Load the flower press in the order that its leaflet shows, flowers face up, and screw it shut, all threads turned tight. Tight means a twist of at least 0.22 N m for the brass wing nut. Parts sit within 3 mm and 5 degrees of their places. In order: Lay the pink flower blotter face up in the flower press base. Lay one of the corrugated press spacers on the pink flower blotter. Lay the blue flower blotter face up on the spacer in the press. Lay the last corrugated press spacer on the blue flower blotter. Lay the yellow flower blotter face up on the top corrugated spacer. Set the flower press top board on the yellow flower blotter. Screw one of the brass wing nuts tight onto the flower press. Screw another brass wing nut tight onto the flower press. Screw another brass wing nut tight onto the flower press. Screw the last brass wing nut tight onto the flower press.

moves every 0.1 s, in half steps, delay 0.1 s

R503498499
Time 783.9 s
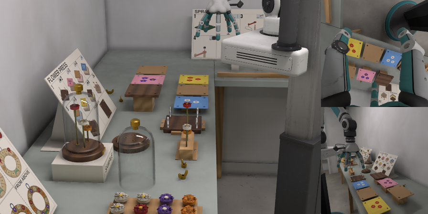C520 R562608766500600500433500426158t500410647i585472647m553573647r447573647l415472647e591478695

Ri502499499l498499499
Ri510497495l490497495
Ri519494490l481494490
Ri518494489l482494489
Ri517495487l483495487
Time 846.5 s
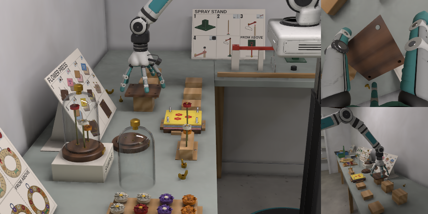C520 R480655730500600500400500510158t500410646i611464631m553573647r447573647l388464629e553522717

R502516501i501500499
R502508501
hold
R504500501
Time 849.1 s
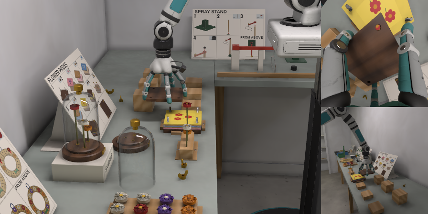C520 R505653698500600501401499510151t500416647i595469643m549567648r452567648l410471645e562506700

R558512428
R544520446
R529524468
R513522488
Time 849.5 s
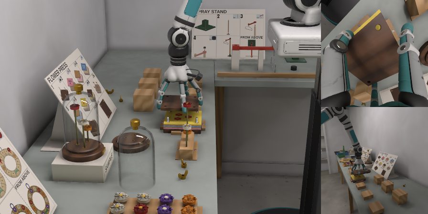C520 R517657681500600501401500510151t500416647i595469643m549567648r452567648l411471645e564504690

R505514498
Rm498491502r502491502
hold
R503498503
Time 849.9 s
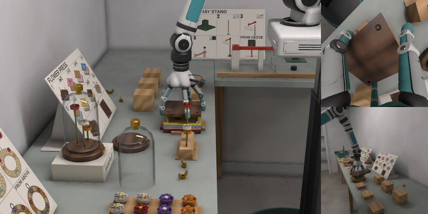C520 R519660679500600500400500510151t500415647i595469643m549567648r451567648l411471645e563506689

hold
R501500503
R500500500
R500504500
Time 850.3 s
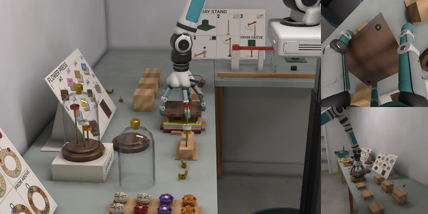C520 R519661679500600500400500510151t500415647i595469643m549567648r451567648l411471645e563506689

R501506503
R501508503
R502508501m499491502r501490502
R504512501
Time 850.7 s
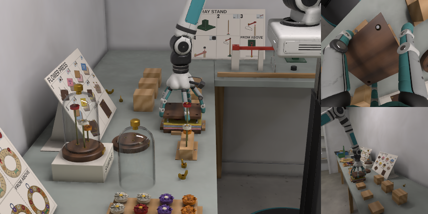C520 R518663679500600500400500510151t500415647i595469643m549567648r451567648l411471645e562508689

R504520501
R501520503
R501514503
hold
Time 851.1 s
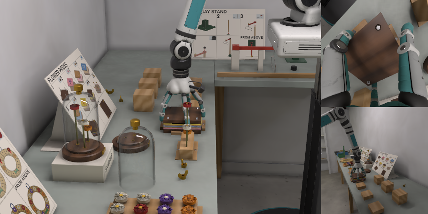C520 R519667679500600500400500510151t500415647i595469643m549567648r451567648l411471645e560511688

R504500501
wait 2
Rm498491502r502491502
Rt500510502i502499498m499493501r501493501l501501500
Rt500504502i498501501m501498501r499498501l502501501
Rt500498501i494502502m503503500r497503500l503501501
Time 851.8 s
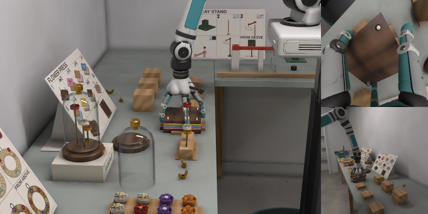C520 R519668679500600500400500510151t500415647i594469644m549567648r451567648l411471646e559511688

Rt500496500i497501501m504505499r496505499
Rt500496499i500500499m503504499r497504499
Ri503499497
Ri504499497
Ri505499497r500501500
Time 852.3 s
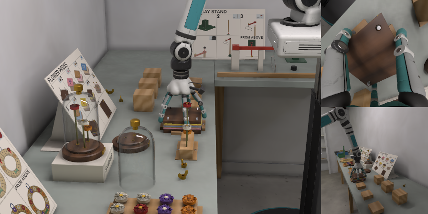C520 R519668679500600500400500510158t500410647i584473649m553572647r447572647l414472646e559512688

R501494503t500502500i500500498m499499500r501499500l502501500
R501478503t500506500i496501498m497496500r504496500l505502500
R502456501t500509500i492502498m495494500r505493500l508503500
R501434496t500510500i492502498m494492500r506492500l509503500
R502420488500498500500t500509500i493502499m494492500r506492500l510503500
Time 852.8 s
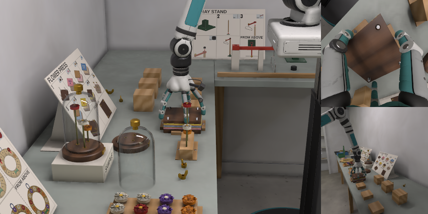C520 R519663679500600500400500510152t500416647i579474648m550568647r451568647l420474647e561508688

R503418471500482500500t500507500i492503499m494492500r506492500l510503500
R501422453500466500500t500505500i491503500m494492500r506492500l510503500
R500432440500454500500t500505500i490503500m494492500r506491500l510503500
R499444431500446500500t500506500i490503500m494492500r506491500l511503500
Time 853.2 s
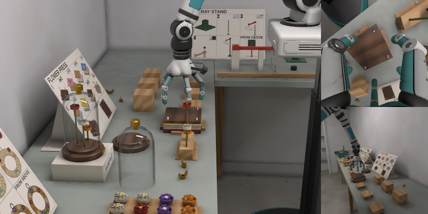C520 R519646673500600500400500497128t500427647i568478647m542558647r458558647l432478647e572497687

R499452425500440500500t500507500i490504500m494491500r506491500l511504500
R499458420498434499500t500508500i490504500m493491500r507491500l511504500
R500464416498430499500t500508500i489504500m493491500r507491500l511504500
R501470415500430500500t500508500i489503500m493491500r507491500l511503500
